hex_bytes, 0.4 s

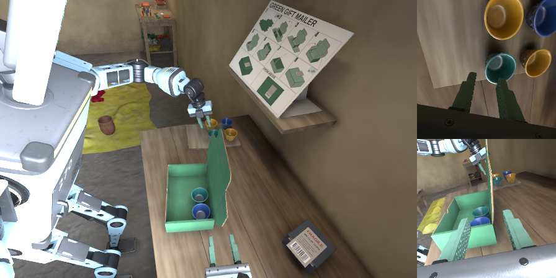R 76 615 220, -11 14 98, 99 0 11, 50. L 27 658 792, 30 95 -3, 95 -31 -7, 31. Base. Camera 1553, 4 69 72, 100 -6 0

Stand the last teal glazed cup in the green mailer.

8008008008008008008C380C7F0B43800800800D18800800800
